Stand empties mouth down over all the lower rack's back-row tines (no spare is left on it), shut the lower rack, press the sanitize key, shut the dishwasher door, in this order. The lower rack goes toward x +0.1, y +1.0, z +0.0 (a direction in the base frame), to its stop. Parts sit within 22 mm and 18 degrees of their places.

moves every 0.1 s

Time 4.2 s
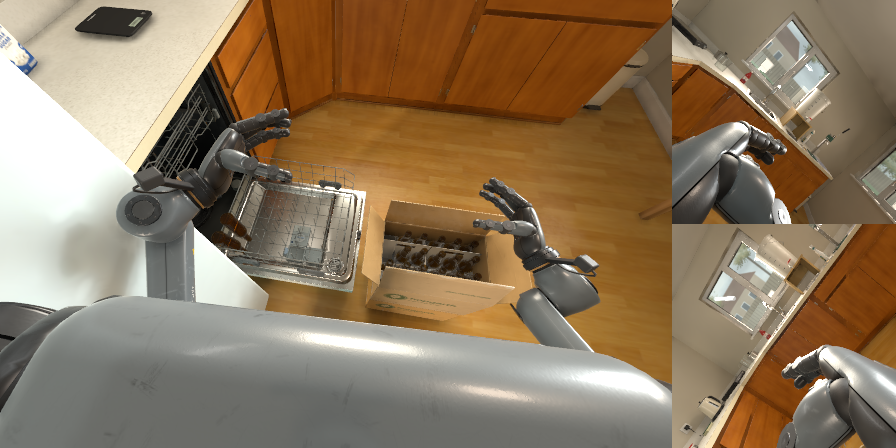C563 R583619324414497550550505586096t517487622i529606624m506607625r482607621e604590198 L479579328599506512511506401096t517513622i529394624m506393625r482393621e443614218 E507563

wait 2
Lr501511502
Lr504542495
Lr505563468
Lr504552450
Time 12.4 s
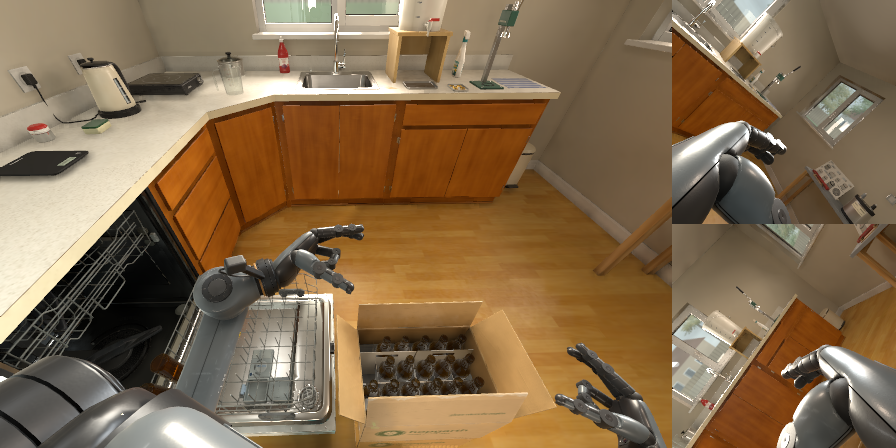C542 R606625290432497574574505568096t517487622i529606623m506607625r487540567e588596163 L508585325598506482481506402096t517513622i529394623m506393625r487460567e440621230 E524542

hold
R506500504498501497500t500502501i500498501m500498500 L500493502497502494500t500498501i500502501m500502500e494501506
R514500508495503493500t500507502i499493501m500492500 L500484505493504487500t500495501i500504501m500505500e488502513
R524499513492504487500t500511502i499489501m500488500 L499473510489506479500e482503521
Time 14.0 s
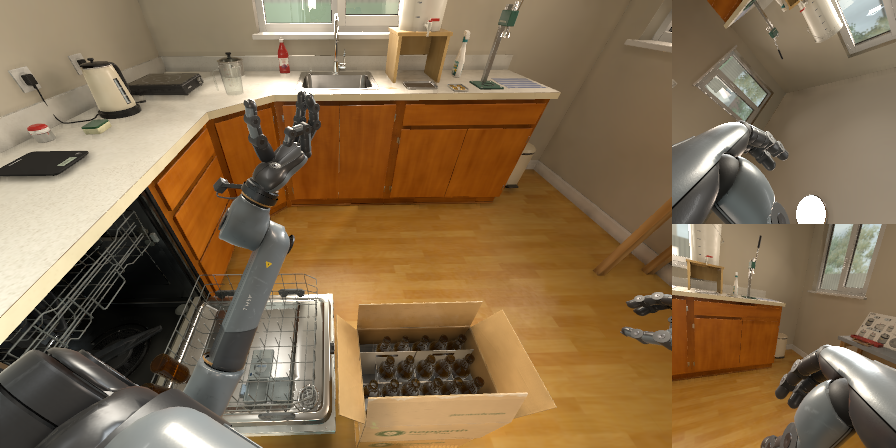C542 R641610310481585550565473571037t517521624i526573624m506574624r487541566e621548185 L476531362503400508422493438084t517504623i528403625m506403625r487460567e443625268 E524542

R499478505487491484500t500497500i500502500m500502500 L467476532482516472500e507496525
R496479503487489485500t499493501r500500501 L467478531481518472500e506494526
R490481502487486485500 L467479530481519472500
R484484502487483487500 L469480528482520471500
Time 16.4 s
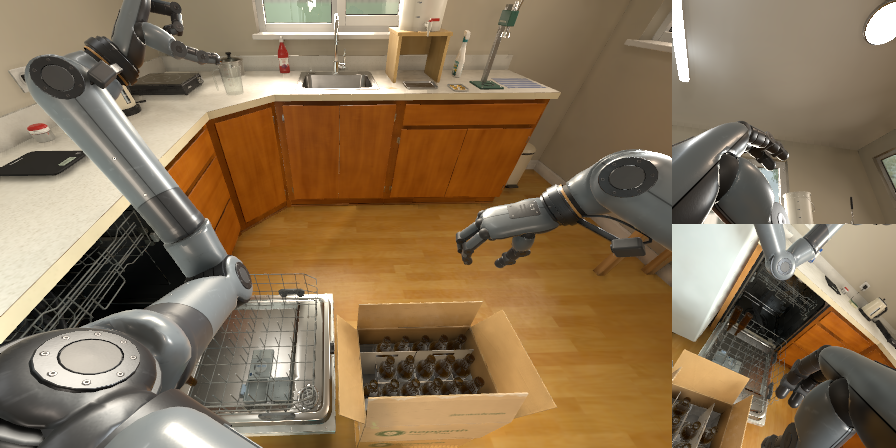C542 R570593331501600507403500524041t517518624i526575624m506576624r487540566e621559243 L446508383584515553512589455084t517504623i528403625m506403625r487460567e449596317 E524542

R476505508498488500500 L499506483485532483500e503494504
R487502504499494500500 L496508482486532483500e503497503
R496501500499498500500 L494509483486532482500e505499502
L492511485487533482500e506500501
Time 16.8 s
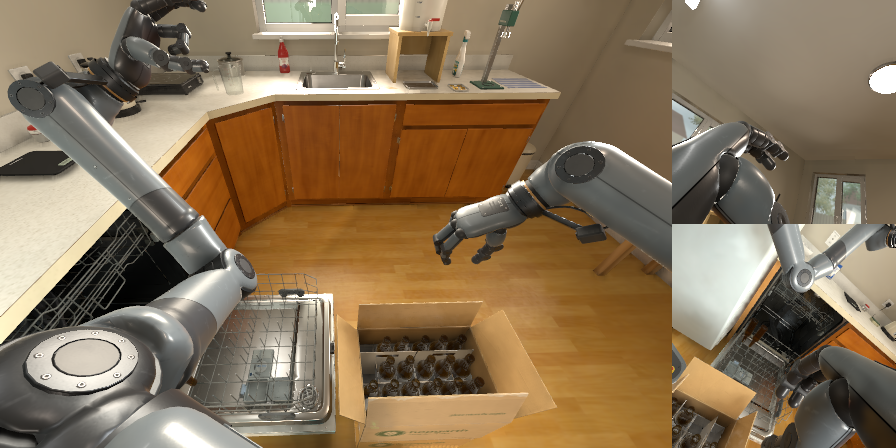C542 R563594333501600505401500512041t517518624i526575624m506576624r487540567e618560250 L445510374600496506507574433084t517504623i528403625m506403625r487460567e451594319 E524542

L489513487488533482500e507501499
L485516490490532482500e508502498
L483518492491530481500e509503498
L486515494493524484500
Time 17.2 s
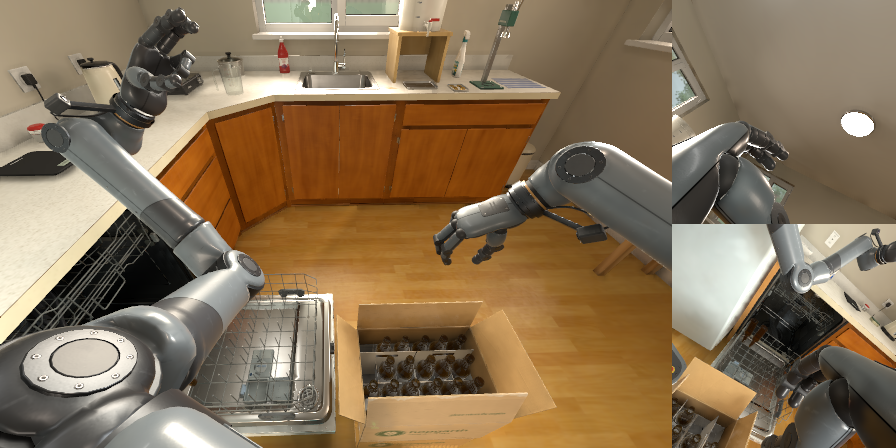C542 R563595333501600505401500512041t517518624i526575624m506576624r487540567e618560250 L439516368587467463490562422084t517504623i528403625m506403625r487460567e455595318 E524542

R500500500 L490510497496516490500
L495505498498509495500
hold
hold
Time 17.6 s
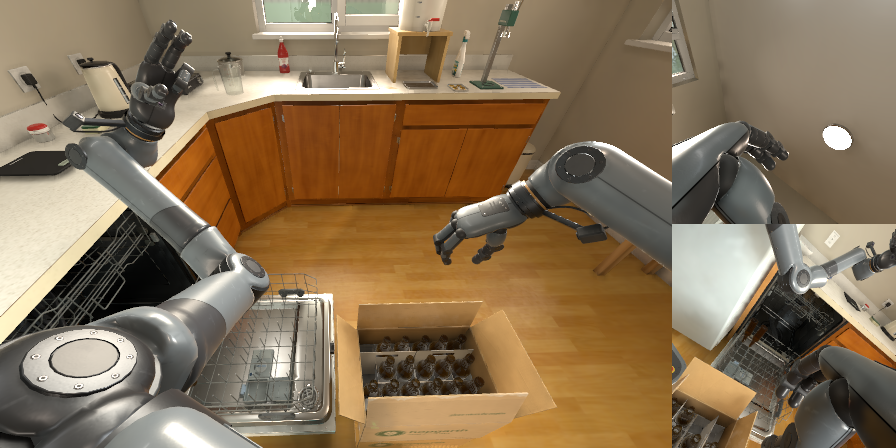C542 R563595333501600505401500512041t517518624i526575624m506576624r487540567e618560250 L436519367576457452484560422084t517504623i528403625m506403625r487460567e456596317 E524542

hold
hold
R500502500 L500502500
R500506500e500506500 L500506500e501505500
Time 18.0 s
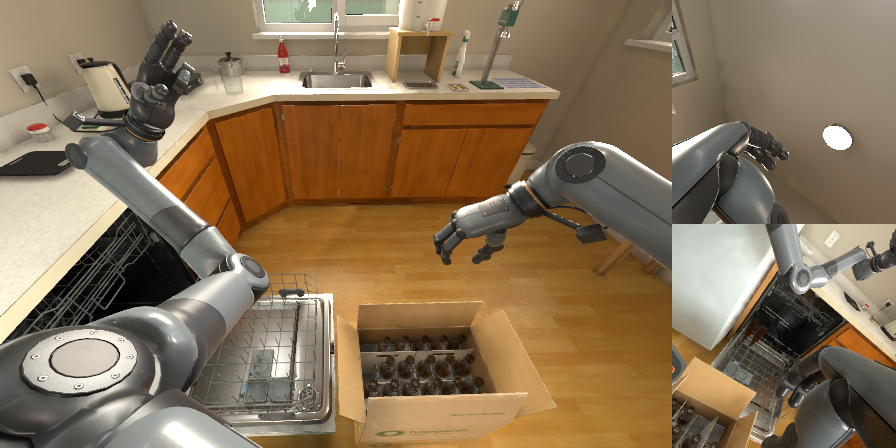C542 R563595333501600505401500512041t517518624i526575624m506576624r487540567e618560250 L436519367576457452484560422084t517504623i528403625m506403625r487460567e456596317 E524542

R500510500e500511500 L500510500e501510500
R500513500e500514500 L500512500e501514501
R500515500e500516500 L500515500e500516500
R500518500e500518500 L500519500e500519500
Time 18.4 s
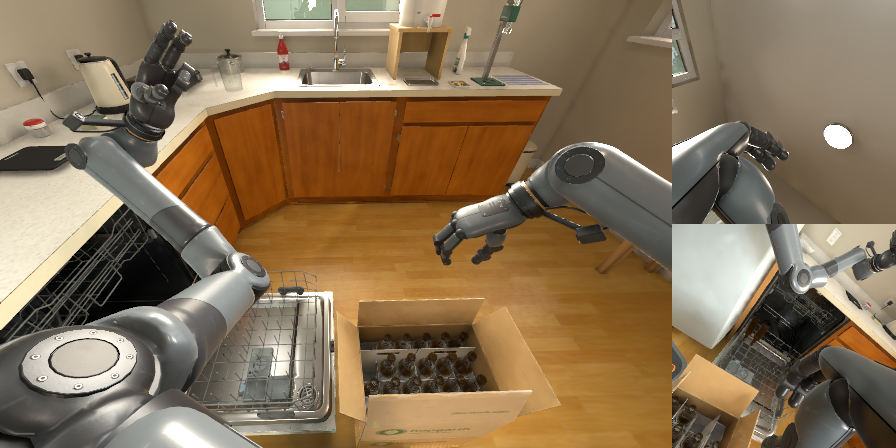C542 R563595333501600505401500512041t517518624i526575624m506576624r487540567e618560250 L436519367576457452484560422084t517504623i528403625m506403625r487460567e456596317 E524542

R500522500e500521500 L500522500e500522499
R500525500e500524499 L500525500e501524499
R500526500e500524499 L501526500e501524498
R500524500e500523499 L500524500e501523499
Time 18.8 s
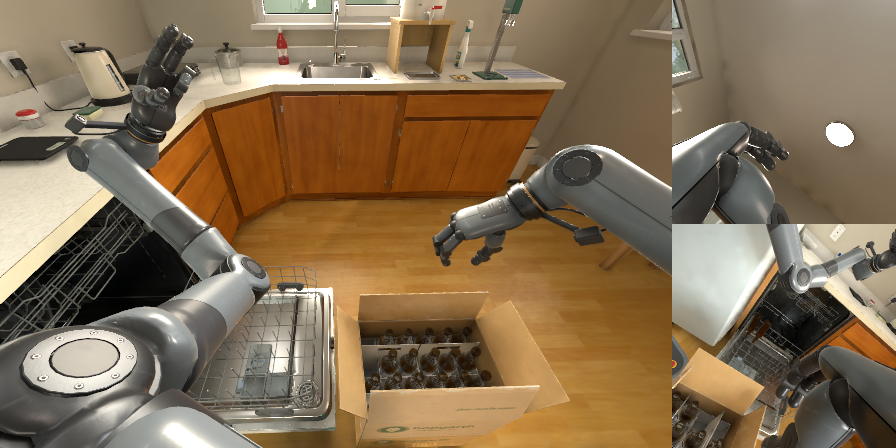C542 R563596333501600505401500512041t517518624i526575624m506576624r487540567e618561250 L436520367576457452484560422084t517504623i528403625m506403625r487460567e456596317 E524542

R500523499e500522499 L500522499e500522500
R500521499e500522500 L500521499e500522500
R500520500e500521500 L500521500e500521500
R500521500e500521500 L500521500e500521500
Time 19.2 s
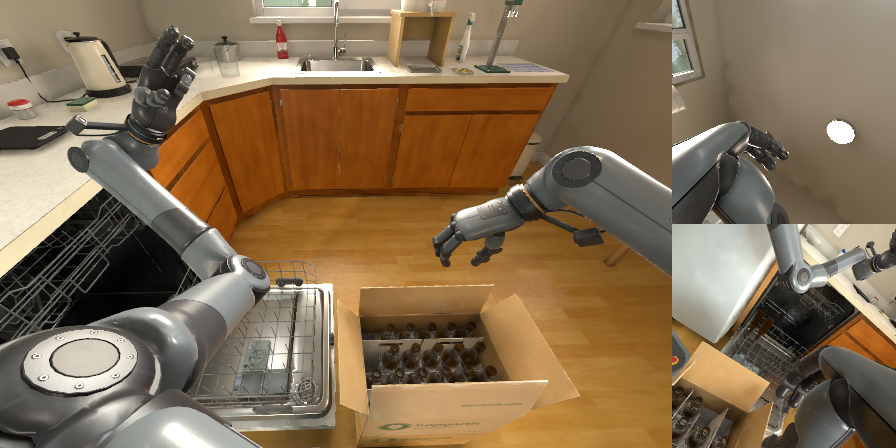C542 R563596333501600505401500512041t517518624i526575624m506576624r487540567e618561250 L436520367576457452484560422084t517504623i528403625m506403625r487460567e456596317 E524542

R500522500e500521500 L500521500e500521500
R500521500e500521500 L500520500e500521500
R500521500e500521500 L500521500e500521500
R500520500e500521500 L500520500e500521500
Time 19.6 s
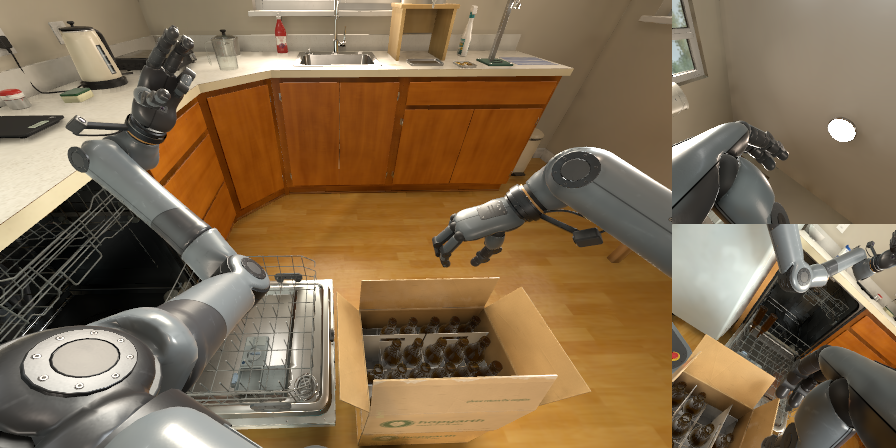C542 R563596333501600505401500512041t517518624i526575624m506576624r487540567e618561250 L436520367576457452484560422084t517504623i528403625m506403625r487460567e456596317 E524542

R500521500e500522500 L500522500e500522500
R500521500e500522500 L500521499e500522500
R500522500e500522500 L500522500e500522500
R500521500e500521500 L500521500e500521500
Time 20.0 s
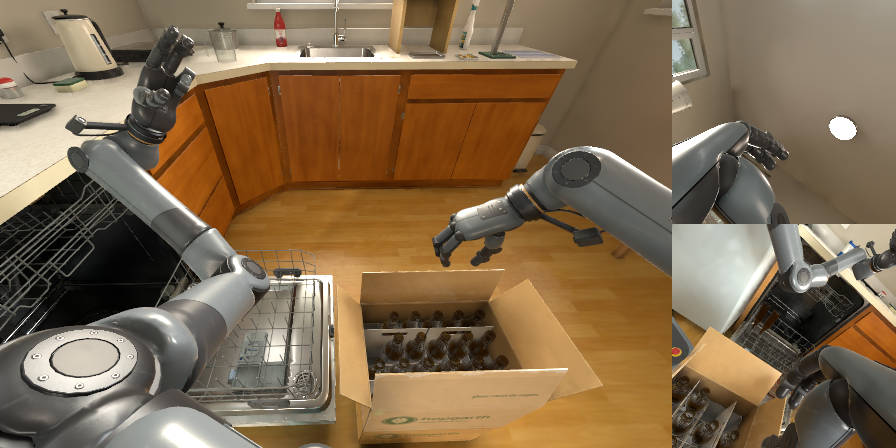C542 R563596333501600505401500512041t517518624i526575624m506576624r487540567e618561250 L436520367576457452484560422084t517504623i528403625m506403625r487460567e456596317 E524542

R500520499e500521500 L500520500e500521500
R500521500e500521499 L500521499e500521500
R500521500e500521500 L500521499e500521500
R500520500e500521500 L500520500e500521500
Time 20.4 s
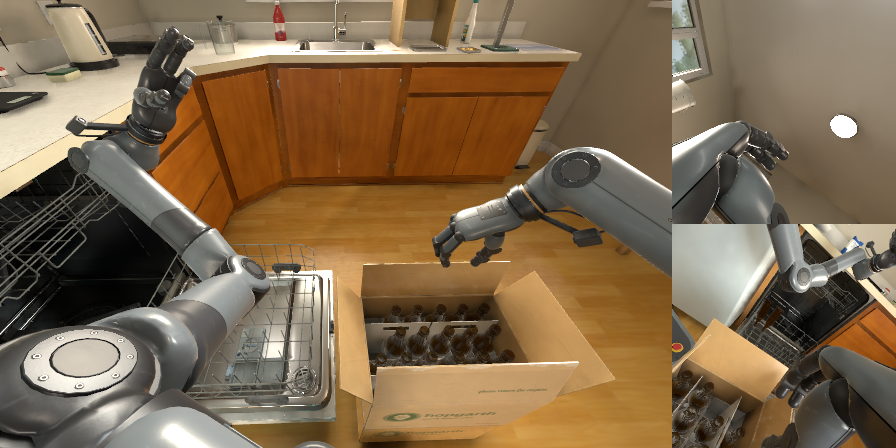C542 R563596333501600505401500512041t517518624i526575624m506576624r487540567e618561250 L436520367576457452484560422084t517504623i528403625m506403625r487460567e456596317 E524542

R500521500e500521500 L500521500e500521500
R500521500e500521500 L500521500e500521500
R500521500e500521500 L500521500e500521500
R500520500e500521500 L500520500e500520500
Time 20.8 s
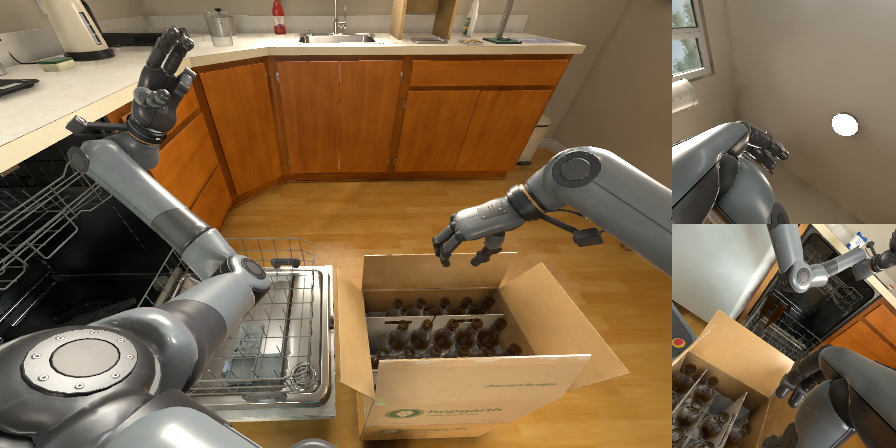C542 R563596333501600505401500512041t517518624i526575624m506576624r487540567e618561250 L436520367576457452484560422084t517504623i528403625m506403625r487460567e456596317 E524542

R500520499e500520499 L500520500e500520500
R500519499e500520500 L500519500e500520500
R500520500e500520500 L500519500e500520500
R499520500e500520500 L500520500e500520500
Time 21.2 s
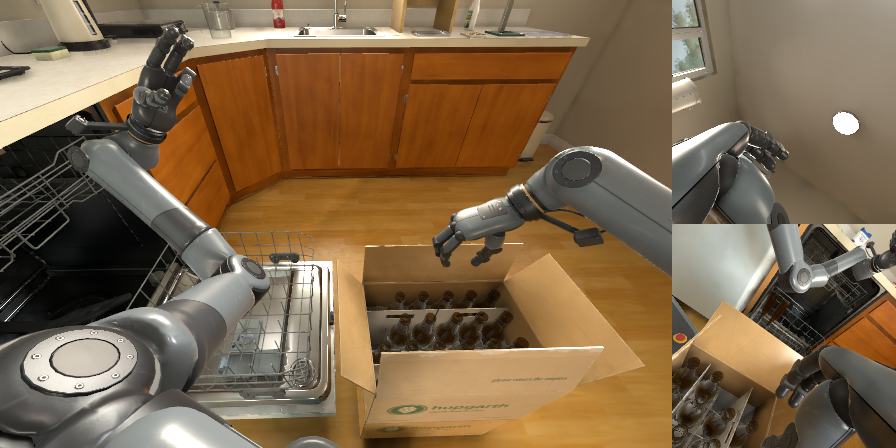C542 R563596333501600505401500512041t517518624i526575624m506576624r487540567e618561250 L436520367576457452484560422084t517504623i528403625m506403625r487460567e456596317 E524542

R500521500e500520500 L500521500e501521500
R500521500e500521500 L500522499e500522500
R500521500e500522500 L500521499e500522500
R500520500e500521500 L500520500e500521500
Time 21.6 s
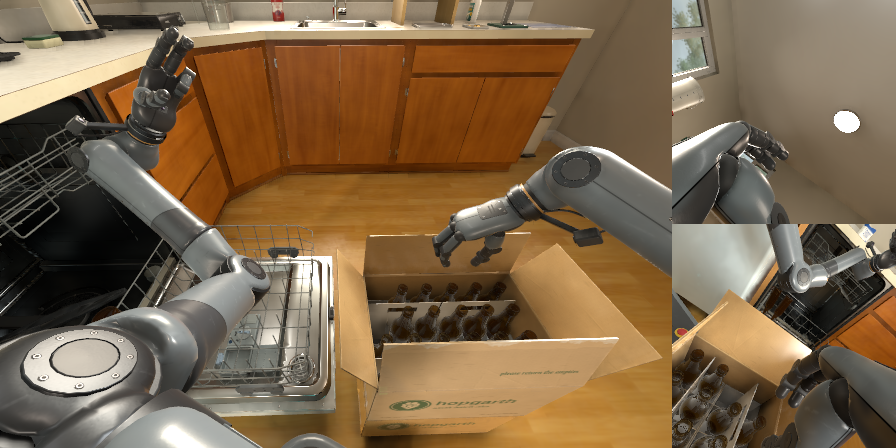C542 R563596333501600505401500512041t517518624i526575624m506576624r487540567e618561250 L436520367576457452484560422084t517504623i528403625m506403625r487460567e456596317 E524542

R500521500e500521500 L500521500e500521500
R500521500e500521500 L500521500e500521500
R500520500e500521500 L500520500e500521500
R500517500e500520500 L500517500e500520501
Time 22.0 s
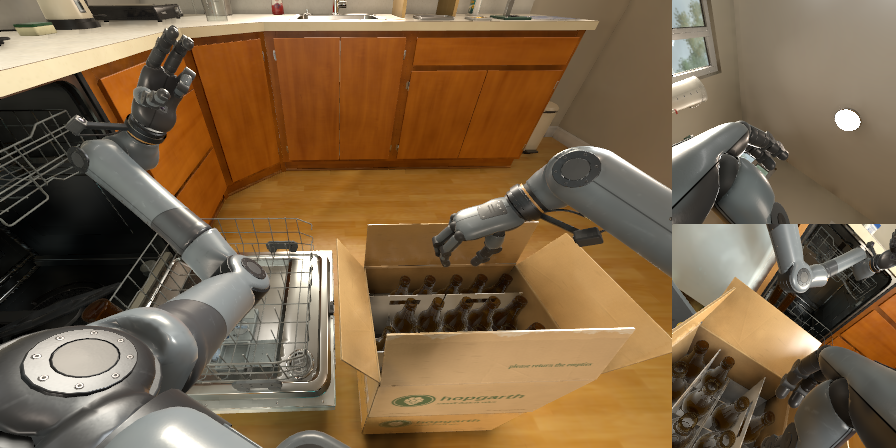C542 R563596333501600505401500512041t517518624i526575624m506576624r487540567e618561250 L436520367576457452484560422084t517504623i528403625m506403625r487460567e456596317 E524542

R500514500e500517500 L500514500e500517502
R500511500e500513500 L500510500e500513501
R500507500e500508500 L500507499e500508500
L500504499e500504499
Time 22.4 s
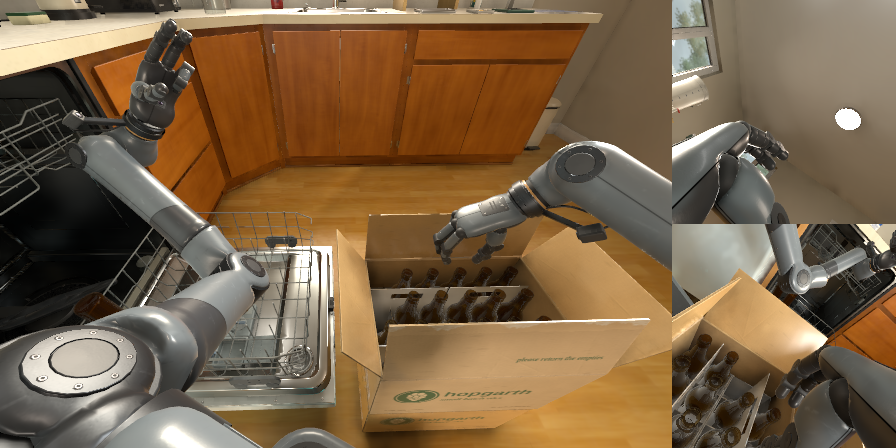C542 R563594333501600505401500512041t517518624i526575624m506576624r487540567e618560250 L436518367576457452484560422084t517504623i528403625m506403625r487460567e456595317 E524542

hold
R500501499
hold
R500501500
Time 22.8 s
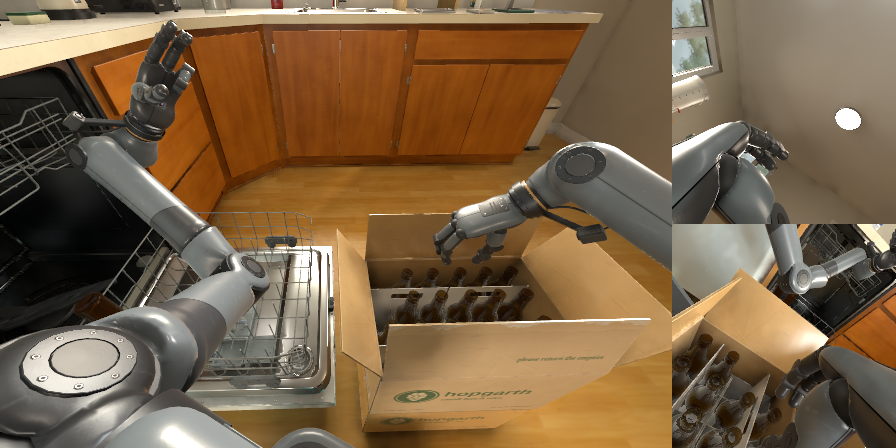C542 R563595333501600505401500512041t517518624i526575624m506576624r487540567e618560250 L436519367576457452484560422084t517504623i528403625m506403625r487460567e456596317 E524542

hold
R499506500
R499515499
R499526499500499500500
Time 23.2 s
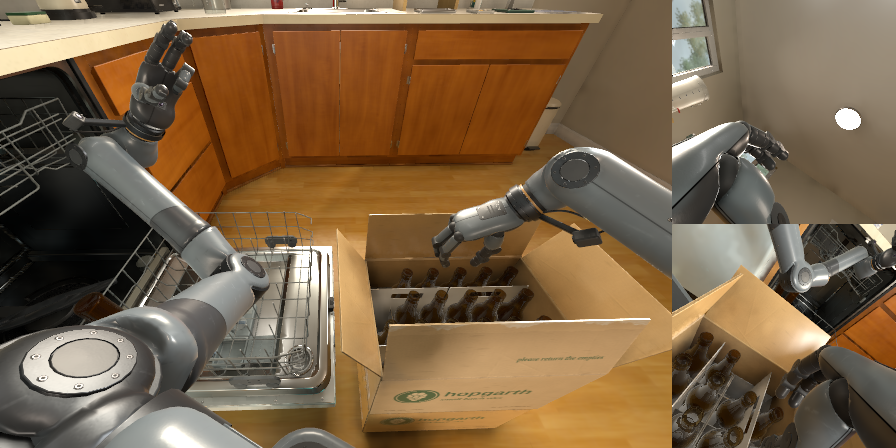C542 R563598333501600505401500512041t517518624i526575624m506576624r487540567e618562250 L436519367576457452484560422084t517504623i528403625m506403625r487460567e456596317 E524542

R499535499
R499540499501499500500
R499540499501499500500
R498539499500499500500
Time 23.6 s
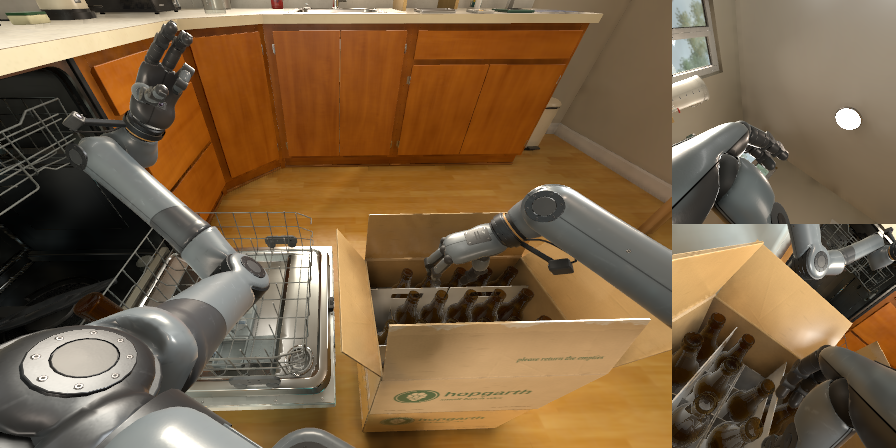C542 R562614333501600505401500511041t517518624i526575624m506576624r487540567e617569249 L436519367576457452484560422084t517504623i528403625m506403625r487460567e456596317 E524542

R498538499500499500500e497513498
R499535500e497511499
R499530499t500502500e497511498
R500524499t500507500i500496500m500496500e497509499
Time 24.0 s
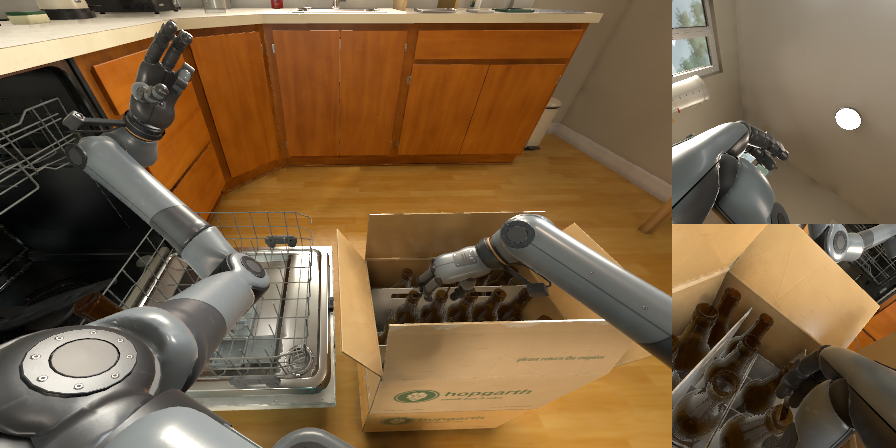C542 R561628333500600505400500510041t517519624i526575624m506576624r487540567e615574248 L436518367576457452484560422084t517504623i528403625m506403625r487460567e456596317 E524542

R500517500
R500510500i500496500m500496500
R500504500t500505499i500496500m500496500
Ri500496500m500496500
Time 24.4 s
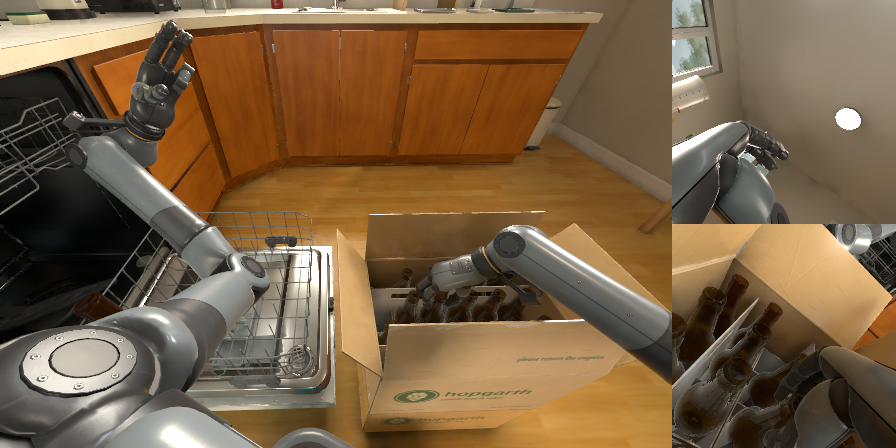C542 R562633333500600505400500510029t517525624i526570624m506571624r487540567e614576248 L436519367576457452484560422084t517504623i528403625m506403625r487460567e456596317 E524542

R500500500t500504500i500496500m500496500
Rt500498500i500501500m500496500
Rm500496500
R500497500m500496500
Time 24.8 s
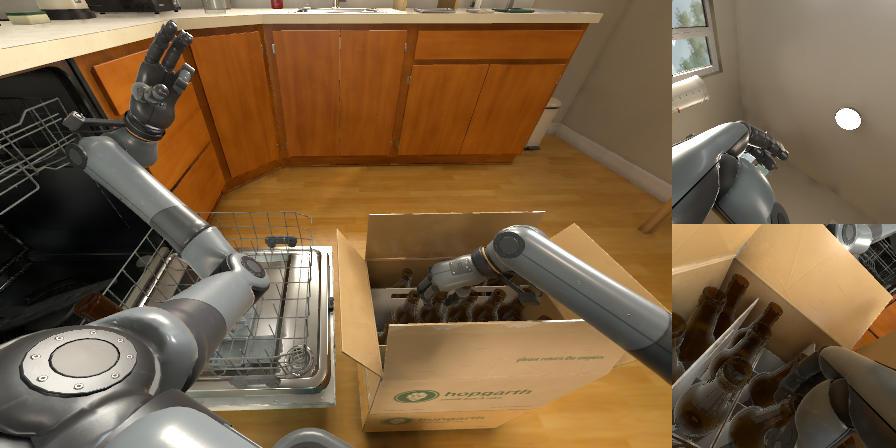C542 R562634333500600505400500510027t516525624i526570624m506566624r487540567e614576248 L436519367576457452484560422084t517504623i528403625m506403625r487460567e456596317 E524542

R501493499m500495500
R502486498m500495500
R503480498t500501500m500500499
R503477498t501511498i500495499m500497498r500500499
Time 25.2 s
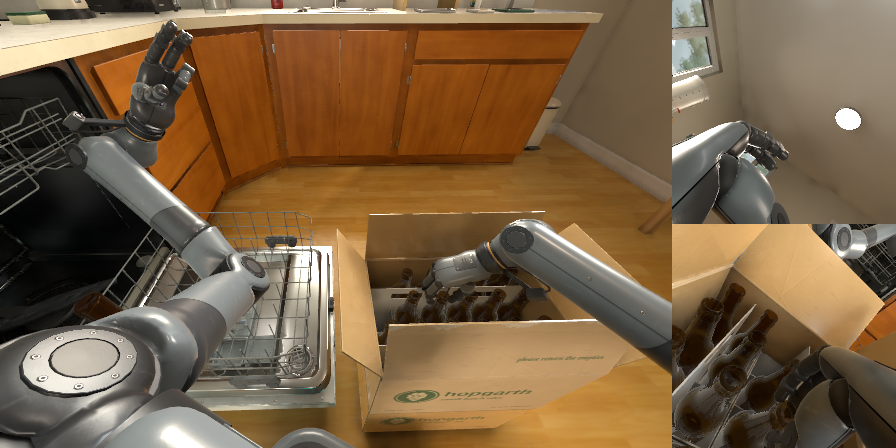C542 R562628332501600506400500510026t516524623i526570624m506562624r487540567e616574248 L436519367576457452484560422084t517504623i528403625m506403625r487460567e456596317 E524542

R503477498t502516496i499493498m500495497r500500497
R502478498
R501479498t501508498i500496500m500496499r500500497
R501478499t500504499m500497500r500500497
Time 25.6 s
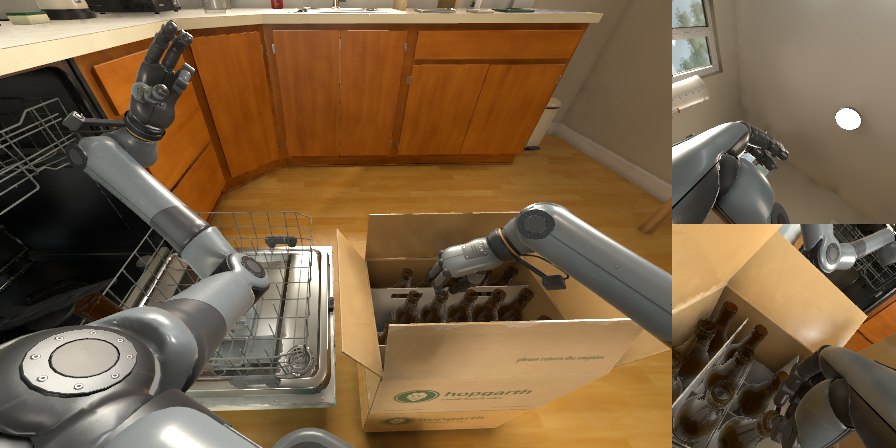C542 R563618331501600506400500510005t518539620i525563623m506557622r487540563e617570247 L436519367576457452484560422084t517504623i528403625m506403625r487460567e456596317 E524542

R501478499t498489504i500505502m500504503r500500502
R500485500t498494504i500500502m500500503r500500504
Rt499496503i500498501m500499502
Rt500503501i499495500m500496500
